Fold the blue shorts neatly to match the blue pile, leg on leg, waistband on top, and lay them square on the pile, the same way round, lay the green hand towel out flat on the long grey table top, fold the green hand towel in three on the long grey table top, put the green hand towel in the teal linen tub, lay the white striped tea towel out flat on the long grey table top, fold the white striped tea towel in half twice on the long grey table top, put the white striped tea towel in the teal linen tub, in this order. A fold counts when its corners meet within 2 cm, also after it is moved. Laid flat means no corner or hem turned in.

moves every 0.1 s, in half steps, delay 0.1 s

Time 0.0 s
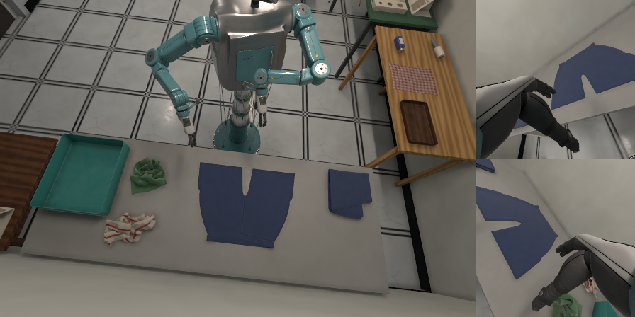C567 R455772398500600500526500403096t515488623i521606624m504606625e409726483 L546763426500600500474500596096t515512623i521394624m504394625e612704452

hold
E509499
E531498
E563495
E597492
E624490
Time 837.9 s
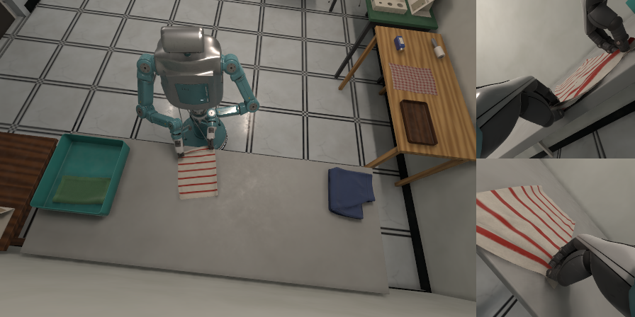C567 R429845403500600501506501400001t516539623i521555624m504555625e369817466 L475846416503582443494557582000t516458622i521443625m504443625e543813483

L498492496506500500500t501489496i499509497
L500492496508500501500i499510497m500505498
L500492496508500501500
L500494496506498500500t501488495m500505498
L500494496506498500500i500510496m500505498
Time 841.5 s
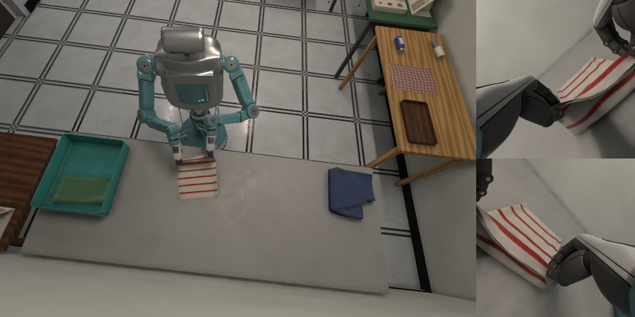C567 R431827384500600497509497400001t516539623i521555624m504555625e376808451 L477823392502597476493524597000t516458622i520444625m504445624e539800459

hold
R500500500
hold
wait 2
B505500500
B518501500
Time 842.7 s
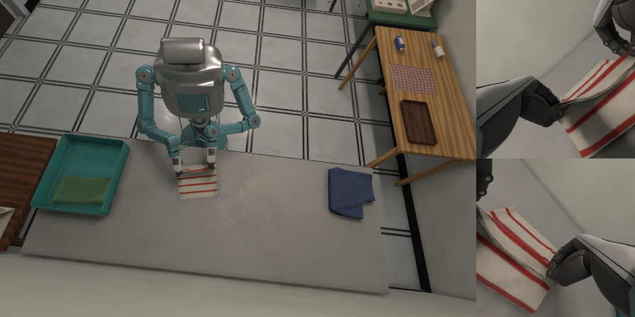C567 R433828363500600497509497400001t516539623i521555624m504555625e377808433 L479823371502597476493524597000t516458622i520444625m504445624e540800441

hold
hold
hold
hold
hold
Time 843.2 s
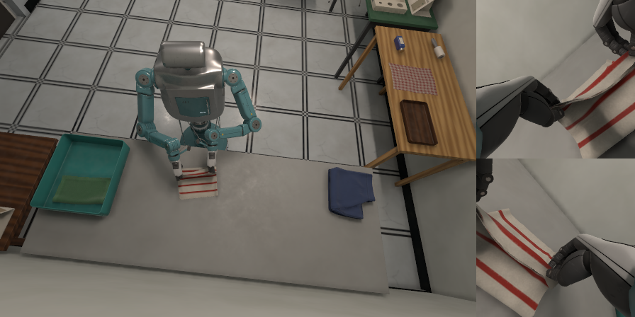C567 R434827359500600497509497400001t516539623i521555624m504555625e378808426 L480823367502597476493524597000t516458622i520444625m504445624e541800434

hold
hold
hold
hold
hold
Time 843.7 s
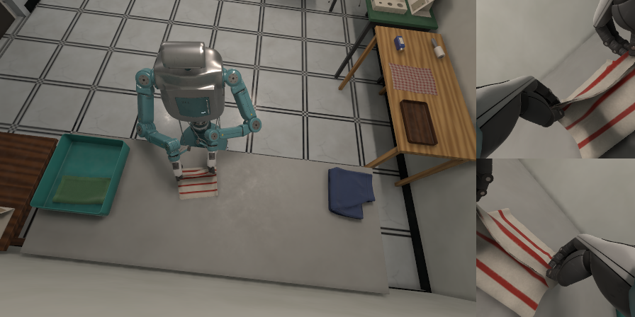C567 R434827359500600497509497400001t516539623i521555624m504555625e378808426 L480823367502597476493524597000t516458622i520444625m504445624e541800434

hold
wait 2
R500502498 L500502496502500500500
R500504494502500500500 L501504492
R501506490 L501506486504500500500
R503508490502500500500 L501506482506500500500
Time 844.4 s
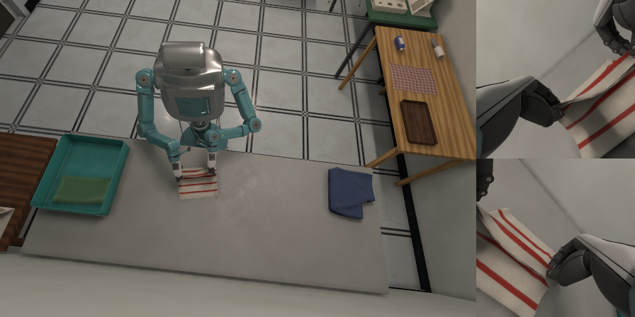C567 R434828358500600498509498400001t516539623i521555624m504555625e379808426 L480824366503597477492523597000t516458622i520444625m504445624e541800434

R503510488504500500500 L501508480506500500500
R503510486504500500500 L501510480508500503500
R501508486504500500500 L503510478508500503500
R501508486504500500500 L503510478508500501500
R501510486506500500500 L501512478508500501500
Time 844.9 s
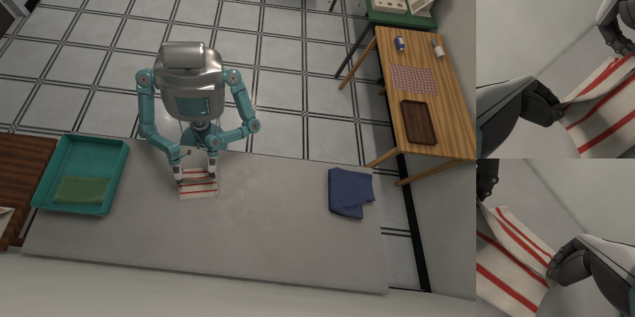C567 R435830355500600501509501400001t516539623i521555624m504555625e380807424 L481826361501599483492517598000t516458622i520444625m504445624e539799432

R501512486506500500500 L501512478510500501500
R501510486506500500500 L503512478510502501500
R503508486504500500500 L503512478510500501500
R503510488504500500500 L501514480510500503500
R501512488506498500500 L501512480510500503500
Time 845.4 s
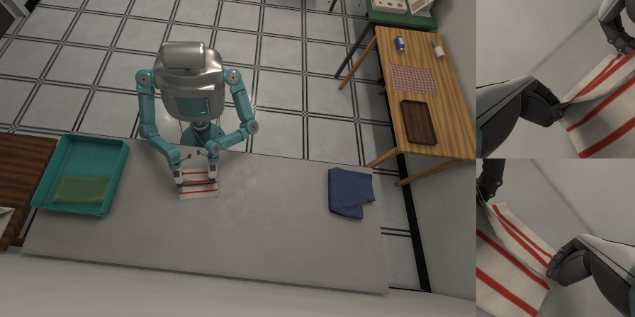C567 R435833351499600506509506401001t516539623i521555624m504555625e383805422 L481830355501600493492507599000t516458622i520444625m504445624e536798429

R501510488506498500500 L503512478510500501500
R501510486506500500500 L503514478512500501500
R503510486508500501500 L501516480512500501500
R503510488508500501500 L503514478512498501500
R501510488506498500500 L501516480512498501500
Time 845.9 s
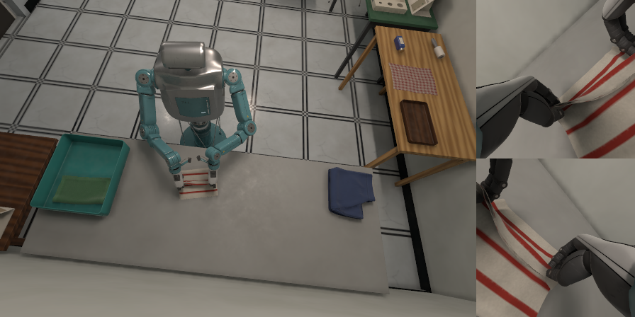C567 R436836348499599513510513401001t516539623i521555624m504555625e386803419 L482833350500600504492496600000t516458622i520444625m504445624e532795425

R501510488506498500500 L501516480514498503500
R501510490508498501500 L501514482512500503500
R501508490508500501500 L503512484510500501500
R501506492506500500500 L501510488508498501500
R500506494 L501508490508498501500
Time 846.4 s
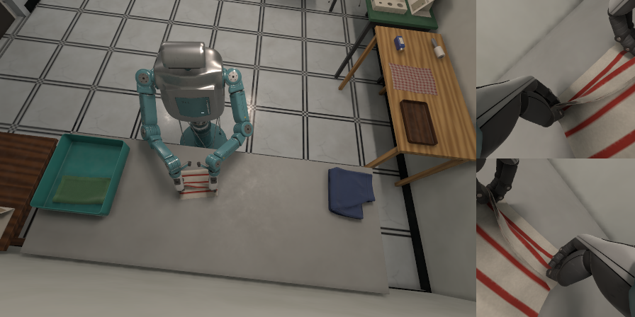C567 R436838346498598520510520403001t516539623i521555624m504555625e389800417 L482837346498599515491485599000t516458622i520444625m504445624e526793421

hold
hold
hold
hold
R500502498502500500500 L502502498
R500502494504500500500 L502504494502500500500
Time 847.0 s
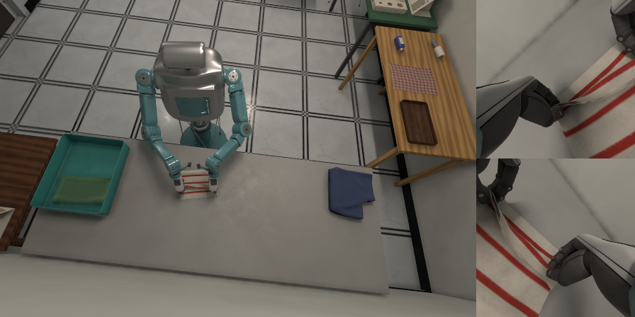C567 R436839345498598520511520403001t516539623i521555624m504555625e390799416 L482838345498598517491483598000t516458622i520444625m504445624e524792420

R503502492506500502500 L501504492504500500500
R501506490508500503500 L501504490504500500500
R501506488508500501500 L501506490506500500500
R501506488508500501500 L503508490506500500500
R501506488508498501500 L503508488506500500500
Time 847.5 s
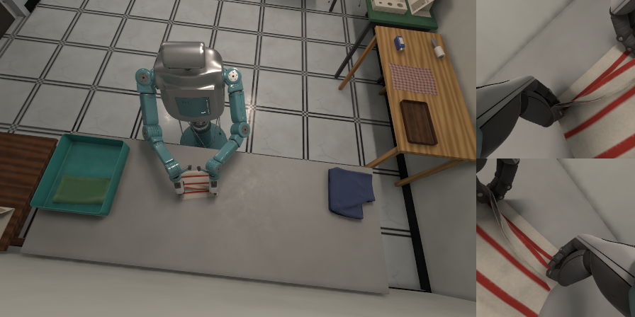C567 R436840343497596526510527404001t516539623i521555624m504555625e393795413 L483839343498598521491478597000t516458622i520444625m504445624e522790418

R501506486508500501500 L501508488506500502500
R503506488508500501500 L501508488506500502500
R501506490508500503500 L503506490504500500500
R501504492 L503504492
R500502494504500500500 L500504494502500500500
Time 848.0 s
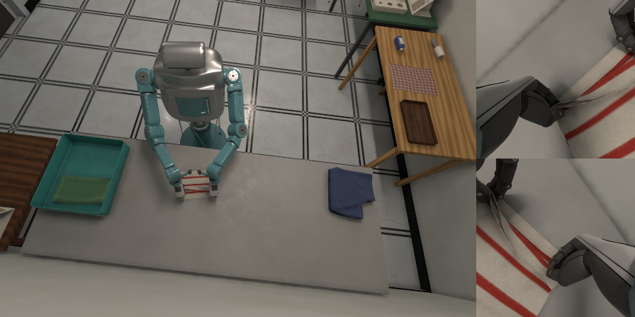C567 R436842340496594533510534406001t516539623i521555624m504555625e398789410 L483841340497597526491474596000t516458622i520444625m504445624e517787416

hold
hold
hold
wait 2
R500500500498500500500t500512496i499492497m500497498
R500500502496500500500t500510497i500494498m500498499e486506501
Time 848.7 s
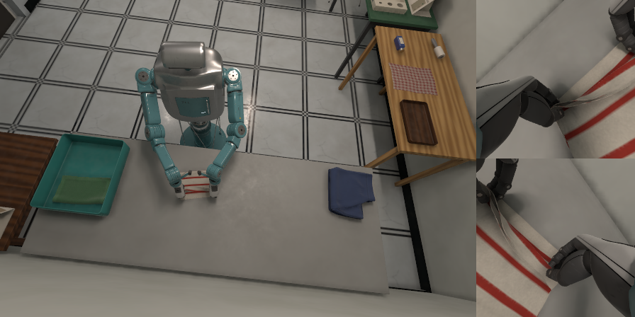C567 R436842340496594535510535407001t516539623i521555624m504555625e400787409 L483841340497596527491473596000t516458622i520444625m504445624e516786415

R500500502494500500500t500507498i500496499m500499500
R498498502494500500500t499499500i500501500m500503500
R500498504494500500500t499493501i500506501m500506501
R500498504494500500500t499494501i500504501m500504501
R498500504494500500500t499492501i500507501m500506501
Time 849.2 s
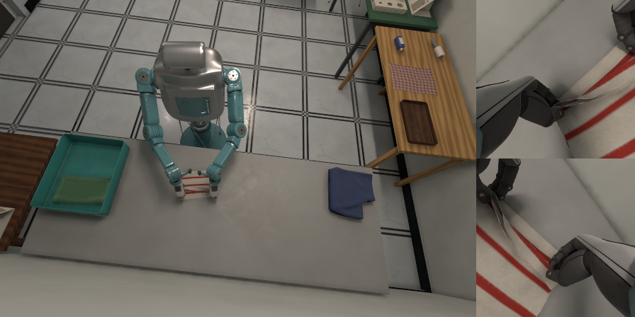C567 R436841340496595529511530405008t515536624i521559625m504559625e396790410 L483842340497596527491473596000t516458622i520444625m504445624e516786415

R498500504494500498500t500497500i500502500m500502500
R500500504492500497500t500494500i500506500m500506500
R500500504492500499500t500499500i500501500m500501500
R500500504492500499500t500494500i500506500m500506500
R500500504490500499500t500498500i500502500m500502500
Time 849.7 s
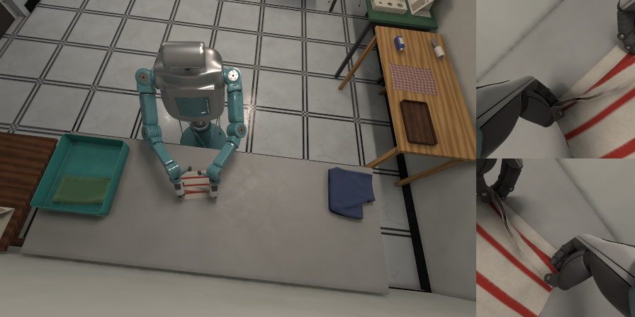C567 R436841341497597523511523403020t515529624i521564626m504564626e393794413 L483841340497596527491473596000t516458622i520444625m504445624e516786415

R500502506490500499500t500494500i500506500m500506500
R498500506490500499500t500498500i500501500m500501500
R498500506490500497500t500494500i500506500m500506500
R500500506490500497500t500498500i500501500m500501500
R500502506490500499500t500493500i500506500m500506500
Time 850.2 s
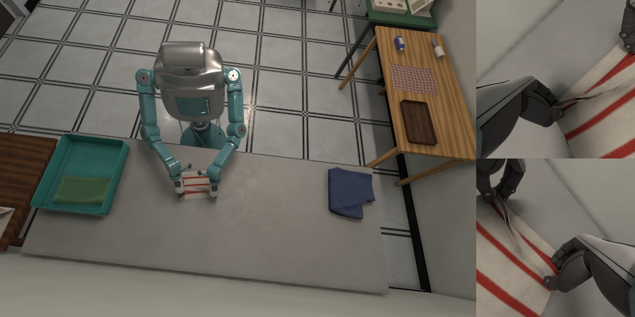C567 R436841342499599514511514402033t515523624i521571626m504571626e389798416 L483841340497596527491473596000t516458622i520444625m504445624e516786415

R500500506488500499500t500498500i500501500m500501500
R500500506488500499500t501494500i500506500m500506500
R500500506488500499500
R500502504
Rt500498500
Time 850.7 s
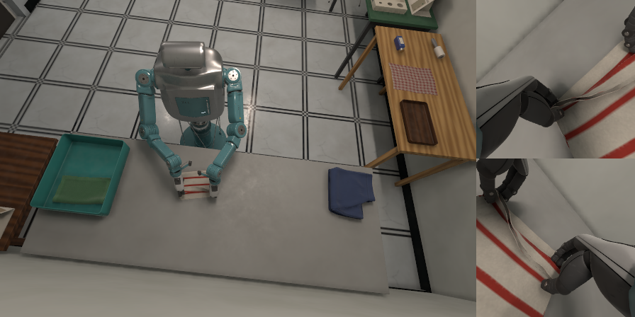C567 R436842343499600504511504401044t515517624i521576626m504577626e385803420 L483841340497596527491473596000t516458622i520444625m504445624e516786415

hold
R500500500
hold
R500500500494500498500
R500502502486500497500
R500504502484500497500
R500502500484500499500
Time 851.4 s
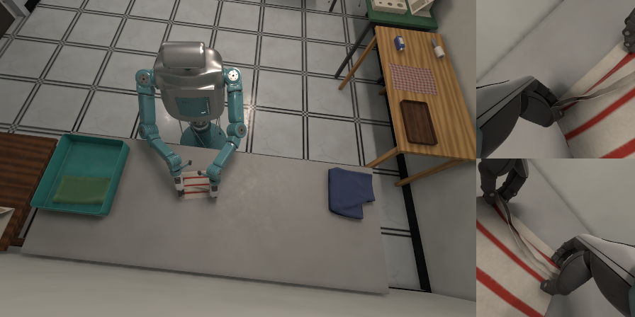C567 R436842343500600499511499401047t515516624i521578626m504578626e383805421 L483842340497596527491473596000t516458622i520444625m504445624e516786415

R500502500484500499500
R502502500484500497500
R502502498484500497500
R500502496484500497500
R501502492488500499500
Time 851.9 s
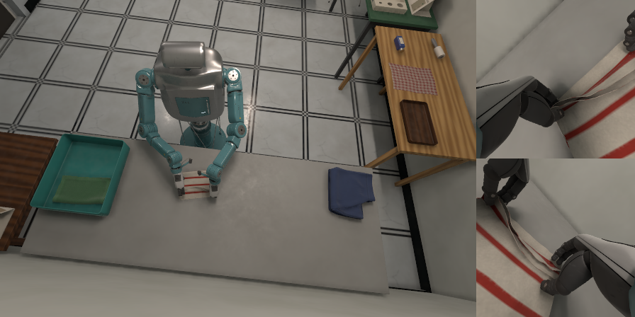C567 R436842343502599484511484402047t515516624i521578626m504578626e381808426 L483841340497596527491473596000t516458622i520444625m504445624e516786415

R503500490490500499500
R503500488
R501502488496500500500
R501500484
R503498486
